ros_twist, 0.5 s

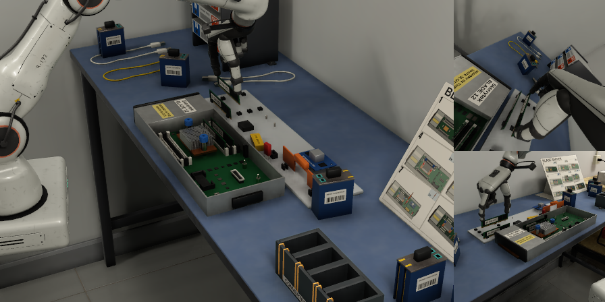R 625 318 980, 6 2 -100, -23 97 0, 73, tips 21 3 177, 21 130 178, 9 64 89, -15 60 80, -31 59 72. Base. Camera 286 -1494 1805, 16 86 -49, 98 -19 -2

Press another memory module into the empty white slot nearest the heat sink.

twist: {linear: {x: -0.131, y: -0.158, z: 0.037}, angular: {x: 0.00, y: 0.00, z: 0.00}}
gripper: {position: 0.057}
thumb: {thumb_x: 0.000, thumb_y: 0.000, thumb_z: 0.000}
index: {index_x: 0.000, index_y: 0.000, index_z: 0.000}
middle: {middle_x: 0.000, middle_y: 0.000, middle_z: 0.000}
ring: {ring_x: 0.000, ring_y: 0.000, ring_z: 0.000}
little: {little_x: 0.000, little_y: 0.000, little_z: 0.000}
cmd_vel: {linear: {x: 0.000, y: 0.000}, angular: {z: 0.000}}
